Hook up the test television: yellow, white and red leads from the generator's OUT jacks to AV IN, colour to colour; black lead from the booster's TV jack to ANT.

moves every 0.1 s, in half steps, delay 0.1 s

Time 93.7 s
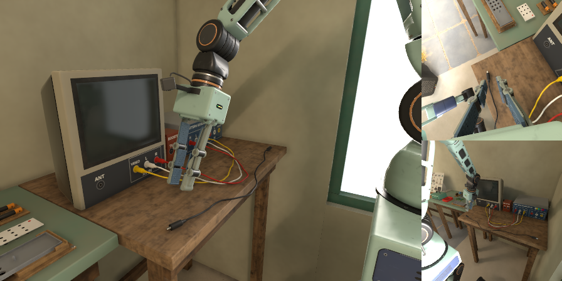C517 R487556371476593472424500565027e567432371

R487532470500490500500
R485528481
R490520490
R495510497500500500500
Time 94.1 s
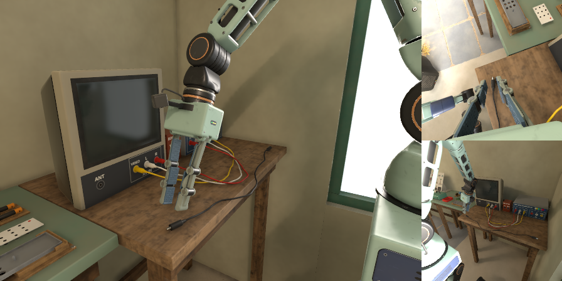C517 R484562364478593470419500559027e561435375

hold
R500500500
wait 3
R502506502500504500500
R505514503500510500500
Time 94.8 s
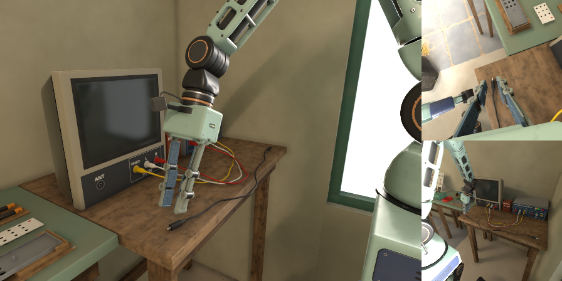C517 R484563364478593470419500559027e560435376

R508528506500520500500
R510538508500528500500
R509536504500520500500
R505530503500510500500
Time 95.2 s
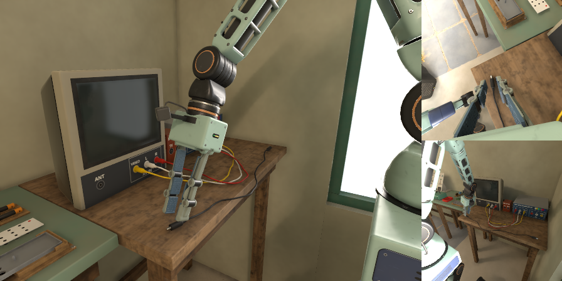C517 R485569365474593473428500570028e559436377

R500522502
R500512502500502500500
hold
hold
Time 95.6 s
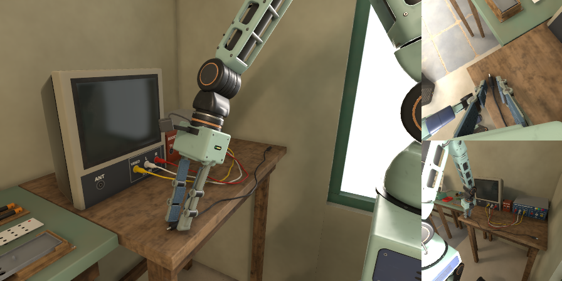C517 R486573366472593474432500573027e557438379

R502504500500500500490
hold
hold
hold
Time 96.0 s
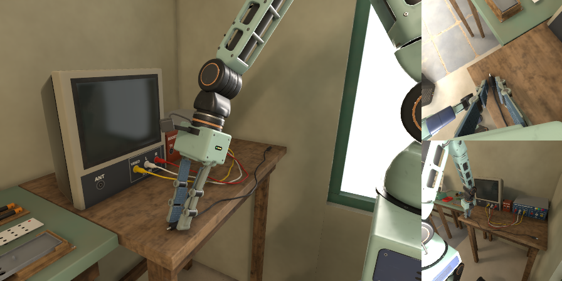C517 R486573366472592474432500573018e557438379

R498502500502500500491
R498502500502500500491
R498502500500500500487
hold
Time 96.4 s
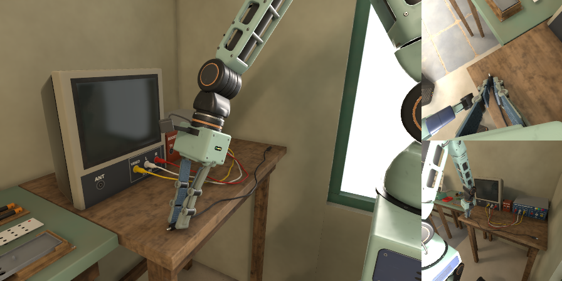C517 R486573366472593475432500573012e557438379

hold
hold
R500500502
R500496502500502500500
R503484503500506500500
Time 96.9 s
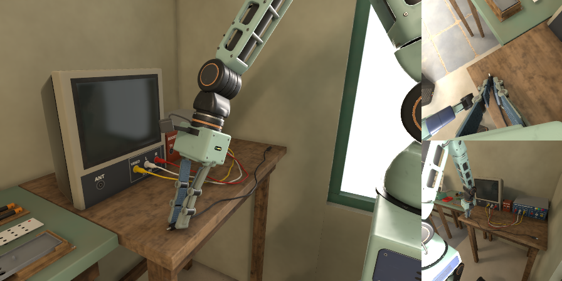C517 R486573366472593475432500573011e557438379

R503470505500514500500
R497462513500526500500
R482462520500542498500
R461472527500554498500
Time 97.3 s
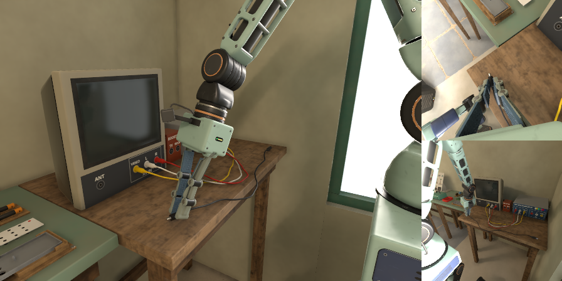C517 R486568368469593478441500581011e561434374

R440484532500566500500
R428492535500572500500
R425496531500570500500
R427498529500568500500
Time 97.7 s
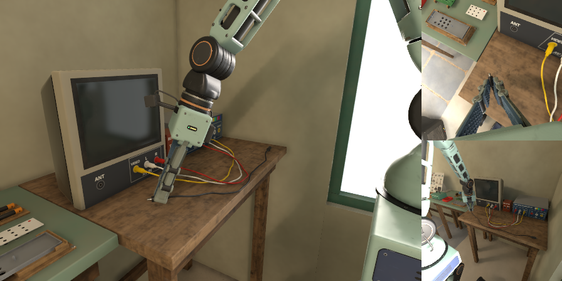C517 R474563375464593494485501599011e557433364

R424500527500568500500
R421504524502564500500
R430508516502550502500
R443510511502536502500
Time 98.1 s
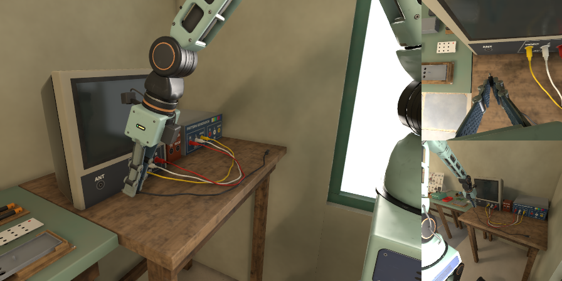C517 R458563381466593512534501594011e542438350

R463508510502520502500
R475506508500508502500
R489504505
R495500503500500500500
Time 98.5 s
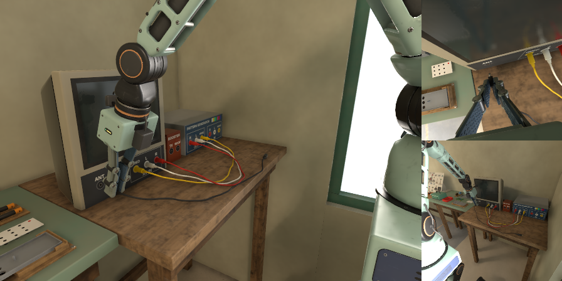C517 R448565383468593519550500586011e533444344

R498500500
hold
hold
hold
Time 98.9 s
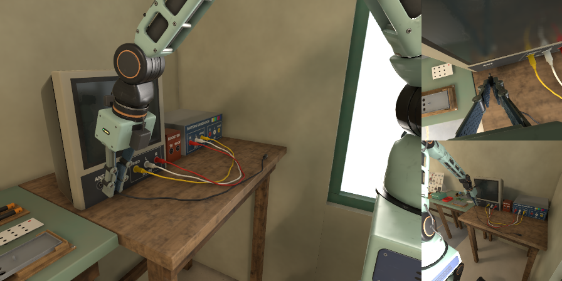C517 R447565383468593519550500586011e533444344

hold
R492498510
R485496518
R485496516
R490498508
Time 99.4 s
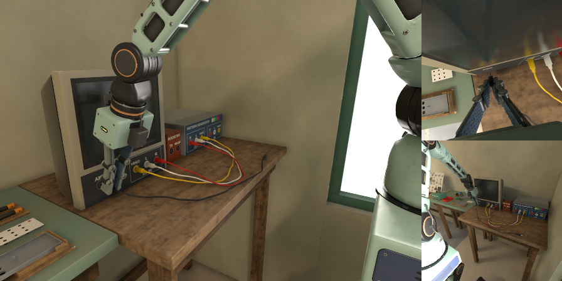C517 R446565386468593519550500586011e532445345

R489498505
R489500505e491508496
R489500507
R487500507
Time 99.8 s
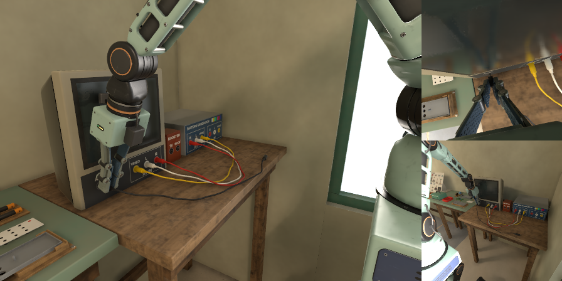C517 R444564387468593519550500586011e530446346

hold
hold
hold
R488500509
R482498512
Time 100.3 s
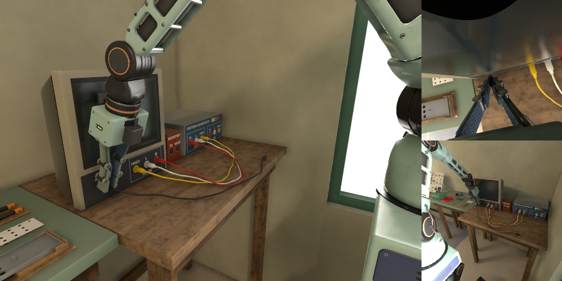C517 R443564387469593519550500586011e530447346

R480498513
R479498515
hold
hold
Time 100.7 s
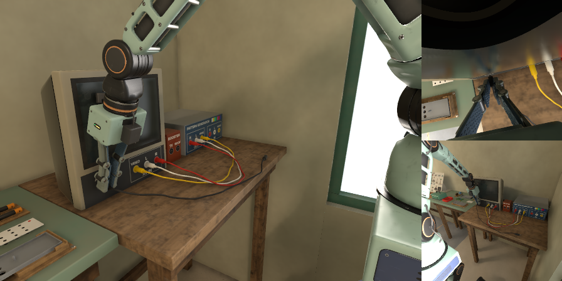C517 R443564387470594518550500587011e529448346

R490500508
R497500503
R502500500
R506500499
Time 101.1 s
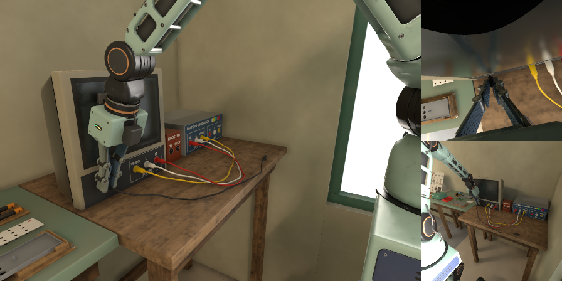C517 R443564387468593519550500586011e530447346

hold
R506498499
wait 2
R497498505
R488496511
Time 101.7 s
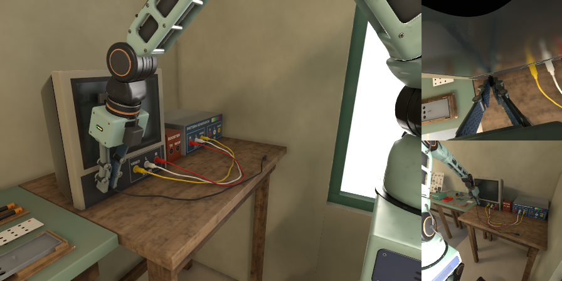C517 R443564387467593519550500587011e530446346

R481496515
R477496517
R477496517
hold
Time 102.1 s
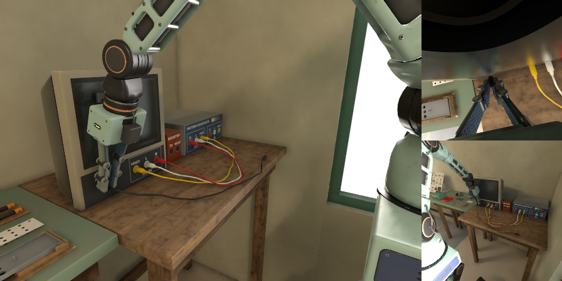C517 R442564387470594517550500587011e529448347

hold
R490498508
R495500503
R500500500
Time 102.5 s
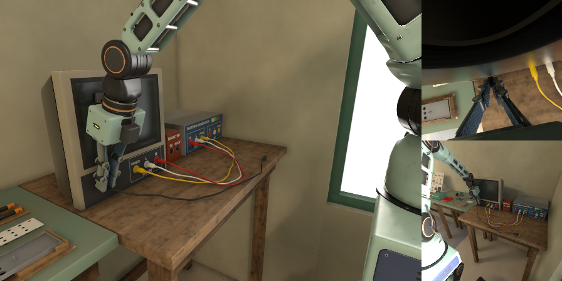C517 R442564388469594518550500587011e529448347

R504500499
hold
hold
R504500499500500500510
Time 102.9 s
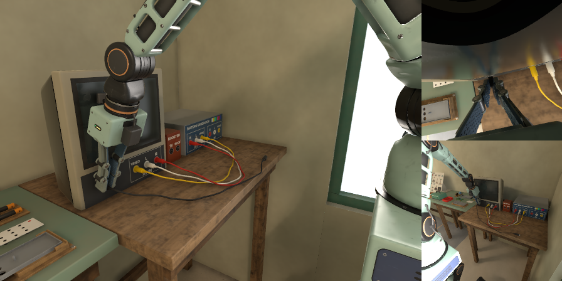C517 R442564388467593519550500586011e529447346

hold
hold
hold
hold
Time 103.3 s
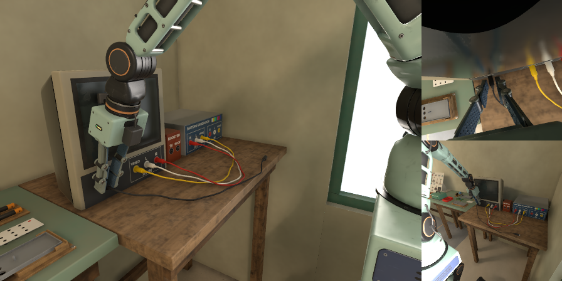C517 R442564388467593519550500586022e530447346

hold
R502496500
R505490497
R513478493
R523470493500502500506
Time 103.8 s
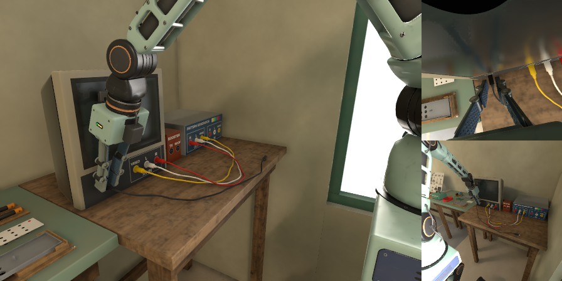C517 R443563387467593519550500586022e531446346

R537462500500508500500
R554464511500514498500
R573474531500524498500
R587484552500534500500
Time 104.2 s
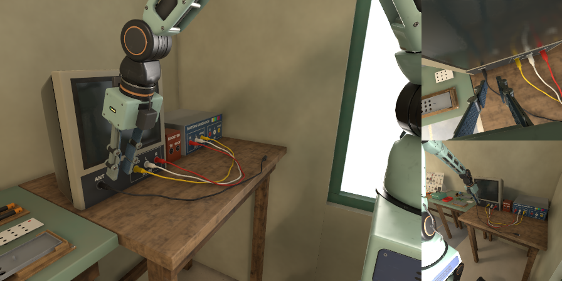C517 R453555388469593521557500582028e539440343

R594494565500540500500
R600500570500544498500
R602502573500546498500
R603500575502546498500
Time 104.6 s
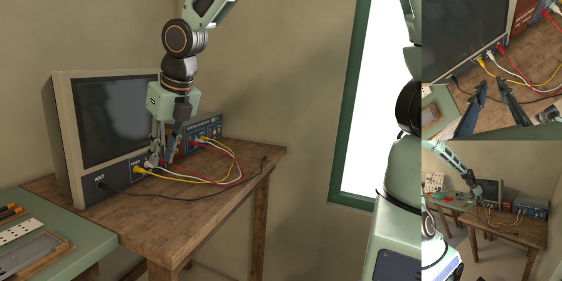C517 R475554402477593529580501561028e547435342

R602500573502546498500
R602500573500544498500e508496498
R603500575500544498500e503498503
R602500573502544498500
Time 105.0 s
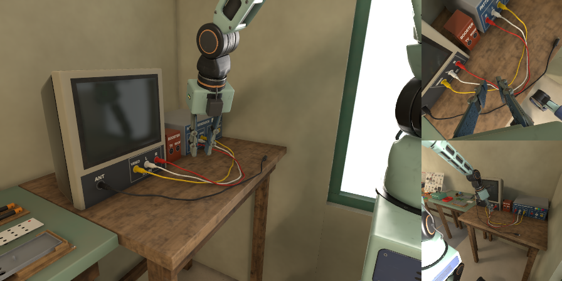C517 R498554418488593535595501530028e552433343

R602500573502546498500
R602500573502546498500
R605500575502546498500
R602502573500544500500
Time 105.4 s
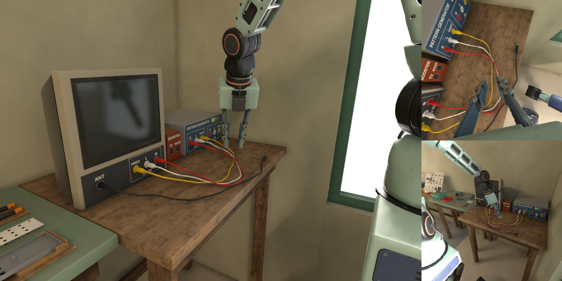C517 R521554434501593537600500496028e551433346

R596504571500540500500
R586510565502536498500
R565522553502526498500
R545530543502516500500
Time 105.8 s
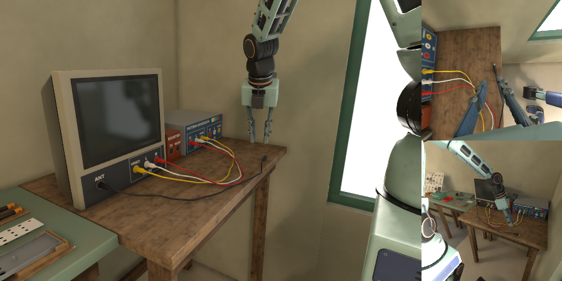C517 R541555448512593535594500467028e547436354

R530532534
R515528523500502500500
R505518513
R502510508
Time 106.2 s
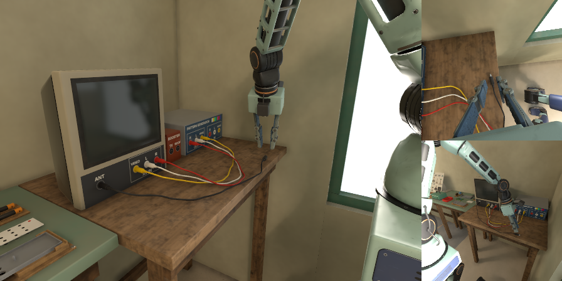C517 R547562455514593534593500462028e543439363

hold
hold
hold
R500506498
R500514498500502500500
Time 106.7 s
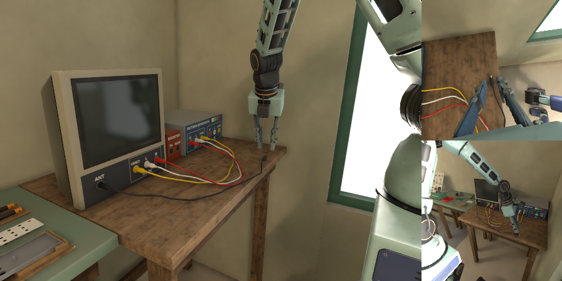C517 R547563455514593535593500463028e543440365

R498528498500504500500
R498538500500506500500
R498538500
R498530498500502500500
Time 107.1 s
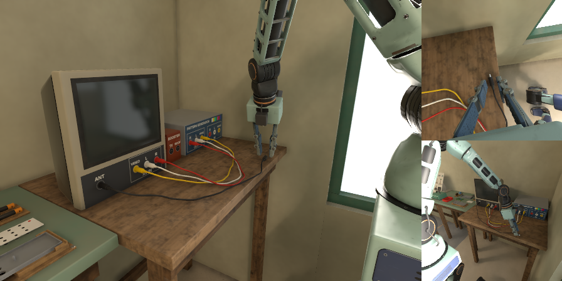C517 R547569455515593534591500460028e539443367

R500520498
R500510500
R500504500
hold
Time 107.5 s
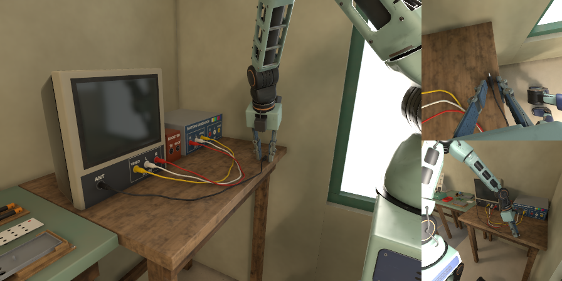C517 R547573455516593534591500459028e537445369

hold
R500504500500500500490
hold
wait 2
R498504500500500502491
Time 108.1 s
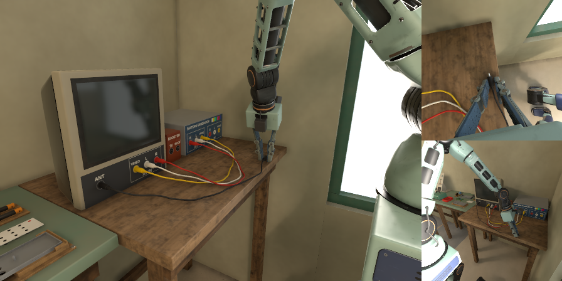C517 R547573455516593534591499459017e537445369

R498504500500500502491
R498502500500500500487
hold
hold
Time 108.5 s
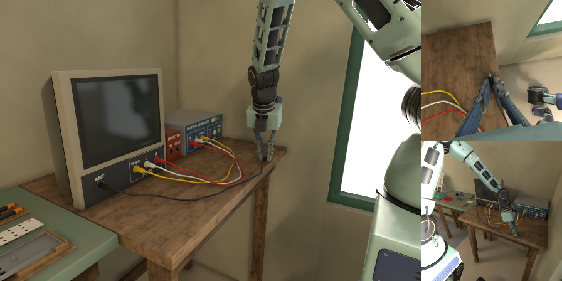C517 R547573455516593534591500458012e537445370

hold
R498500500500498500500
R498496498500496500500
R497482495500494500500
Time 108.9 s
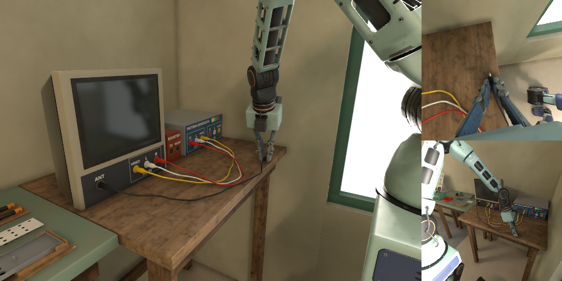C517 R547573455516593534591500459011e537445369

R496464491500488500500
R486452483500478500500
R468452476500468500500
R444460471500456500500
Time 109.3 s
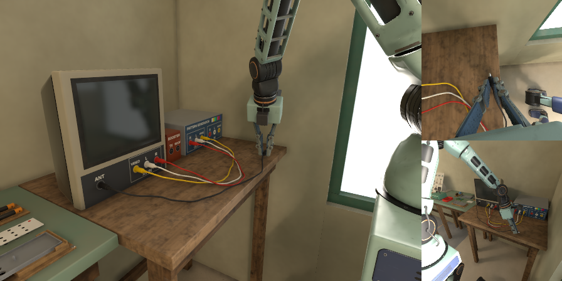C517 R545566453512593535595500469011e543440365

R423476468500446500500
R407486468500440500500
R398490467500436500500
R397492470500434502500
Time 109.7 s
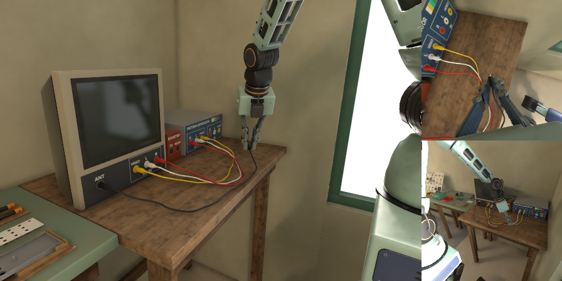C517 R529560446498593537600499507011e552434360

R397492472500434502500
R396492476498436502500
R395494478498436502500
R402502485498440502500
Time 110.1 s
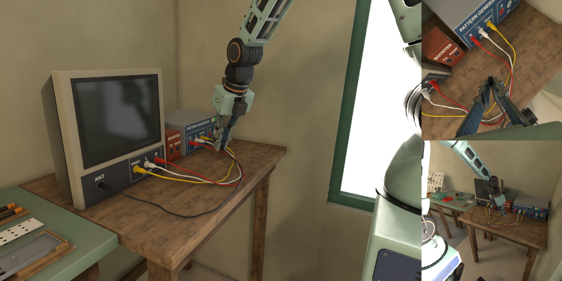C517 R506559440481593532584499554011e556433365

R417514494500450502500
R431524505500460502500
R448530516498472502500
R463526518498484502500
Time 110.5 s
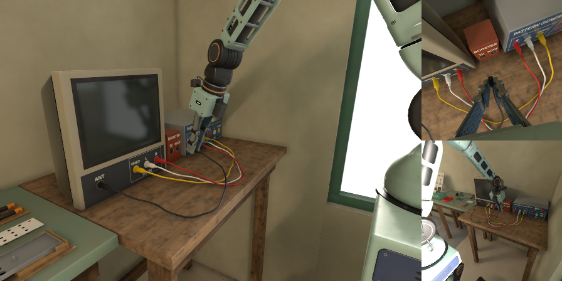C517 R488561439470593522557499582011e553438375

R473516516500492500500
R482506510
R491502506
R497500503500500502500
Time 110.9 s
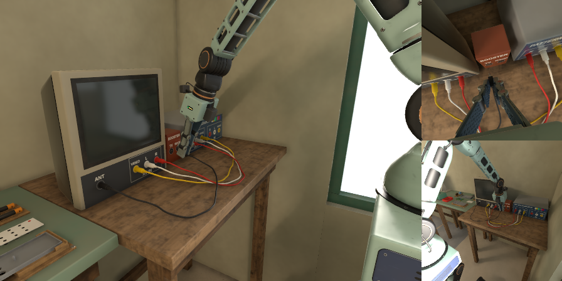C517 R481565442468593519550500586011e550442381

hold
hold
hold
R492498510
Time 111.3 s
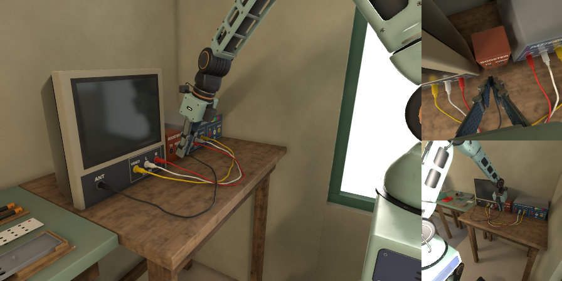C517 R481565443467593519550500586011e550443382

R484496518
R485500516
R488500509
R489498507
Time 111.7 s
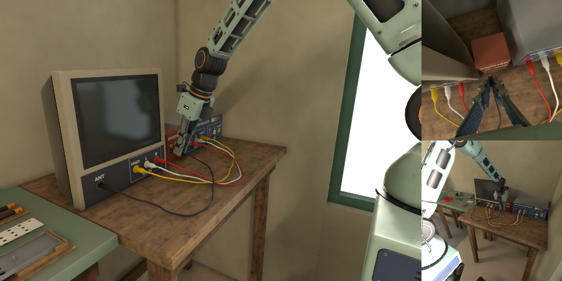C517 R478565446468593519550500586011e548444383

R489500507
R489502507
R489502507
hold
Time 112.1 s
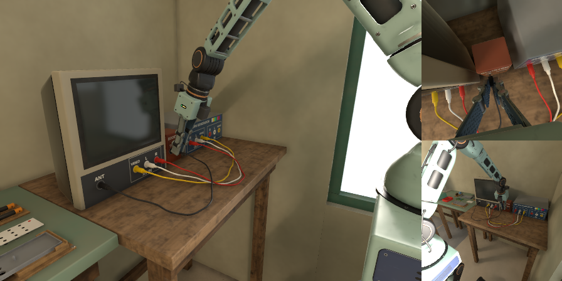C517 R476564447468593519550500586011e547445384

R493502504
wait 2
R489500507
R483498508
R481498508
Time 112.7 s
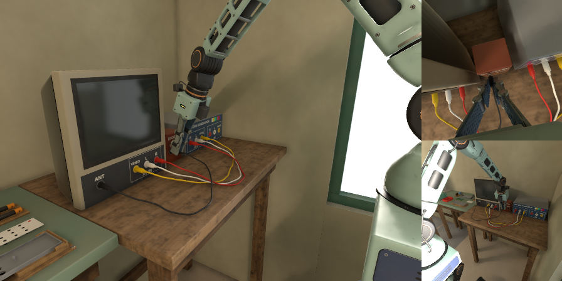C517 R476564447468593519550500586011e546446384

R483496508
R483496508
hold
hold
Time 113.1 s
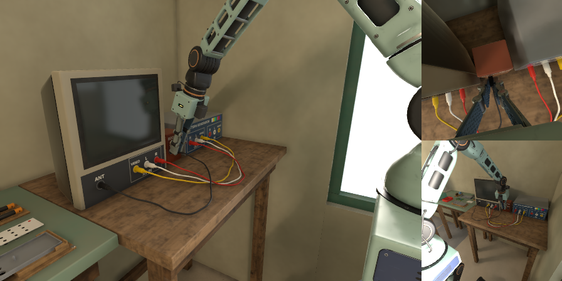C517 R475564447469593518551500586011e545447384

R491498504
R497500503
R500500500
R503500497
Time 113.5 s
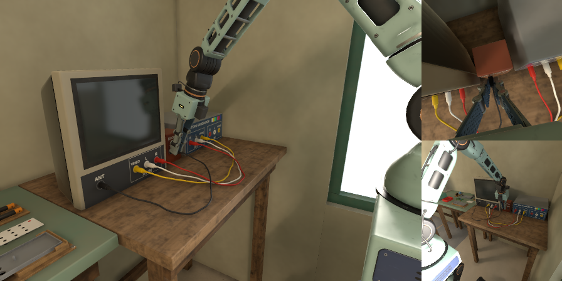C517 R475564447468593519550500586011e546446384

hold
hold
R500500500500500500500
hold
hold
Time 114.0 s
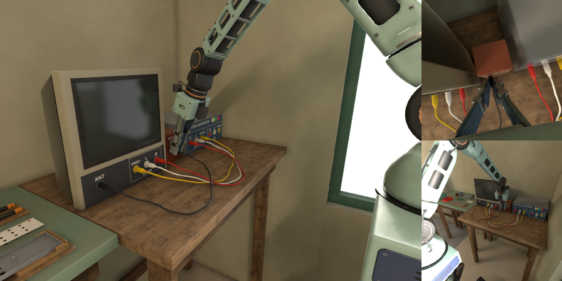C517 R475564447467592519551500586011e546446384

hold
R502500500500500500510
hold
hold
hold
